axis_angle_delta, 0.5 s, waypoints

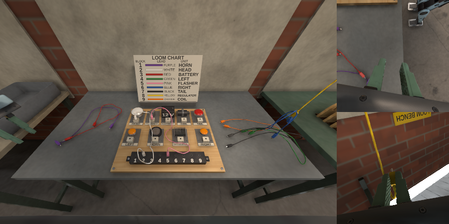R 481 -554 785, 87 49 7, -49 87 0, 11. L 389 468 233, -7 -29 -95, -96 26 -1, 28. Base. Head 0 45. Camera 183 0 543, 71 0 -70, 0 -100 0

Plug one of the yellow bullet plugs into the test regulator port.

right position: 0.0 0.0 0.0; gripper: 0.0
